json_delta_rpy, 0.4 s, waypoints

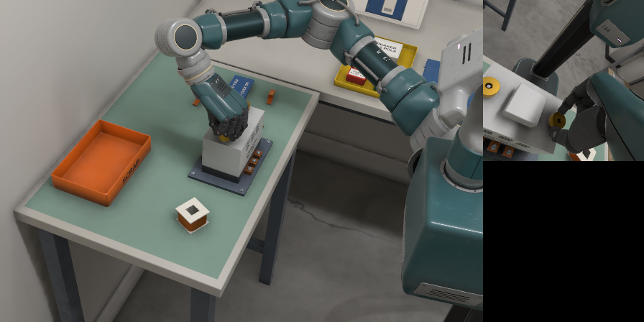R 470 -167 126, 1 2 -100, -97 25 0, 10, tips 16 28 124, 16 62 124, 7 45 63, -10 43 56, -22 42 51. Base. Camera 295 740 977, 11 -70 -71, -97 -22 7

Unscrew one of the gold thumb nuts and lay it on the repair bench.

{"arm": {"position": {"x": -1.0, "y": -2.1, "z": 0.9}, "rotation": {"roll": -1.5, "pitch": 0.3, "yaw": 34.0}, "grip": 0.00, "thumb": {"thumb_x": 0.3, "thumb_y": 19.1, "thumb_z": -6.0}, "index": {"index_x": 1.9, "index_y": -13.8, "index_z": -4.8}, "middle": {"middle_x": 0.0, "middle_y": 0.0, "middle_z": -0.1}, "ring": {"ring_x": -0.1, "ring_y": 0.3, "ring_z": -0.2}, "little": {"little_x": 0.5, "little_y": -0.4, "little_z": 0.3}}, "base": {"forward": 0.0, "left": -0.1, "turn_left": 0.0}}
